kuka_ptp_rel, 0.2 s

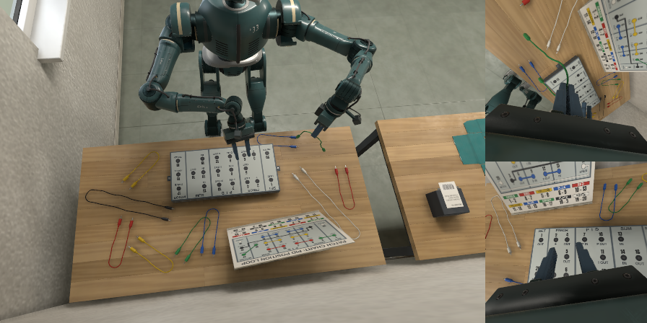R joints 85 24 -85 103 49 -79 70, 548 -21 198, 63 12 -77, 20 -98 1, 38. L joints 99 51 -76 88 99 -91 83, 536 247 318, 23 -27 -93, 65 -67 35, 3. Torso joints 370. Base. Camera 948 -109 1243, -33 8 -94, 11 99 4

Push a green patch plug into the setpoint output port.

R: PTP_REL {A1 -0.02, A2 -0.32, A3 -0.02, A4 -0.36, A5 -0.02, A6 0.02, A7 -0.03}
L: PTP_REL {A1 1.04, A2 -5.39, A3 0.00, A4 -3.45, A5 -0.48, A6 2.08, A7 14.35}
L: GRIP(5.7)
